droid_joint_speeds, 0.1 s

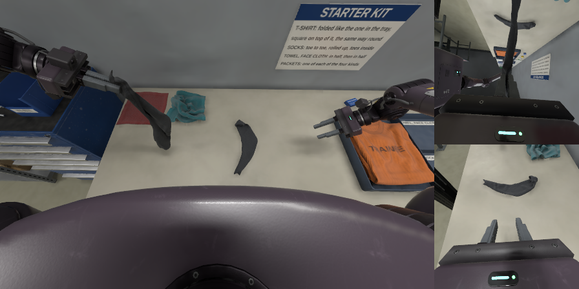R joints 108 67 -146 67 -49 67 -173, 447 -436 186, -1 72 -70, 100 1 0, 40. L joints 72 86 -56 103 -73 61 38, 423 263 445, 0 -90 -44, 100 1 -2, 4. Torso joints 843. Base. Head 0 63. Camera 118 0 713, 45 0 -89, 0 -100 0

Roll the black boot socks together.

[0.01, 0.01, 0.01, 0.02, -0.01, -0.02, 0.01, 0.64, 0.00, 0.00, -0.01, -0.02, -0.02, 0.01, -0.03, 0.94, 0.000, 0.000, -0.245, 0.00, 0.00, 0.00]
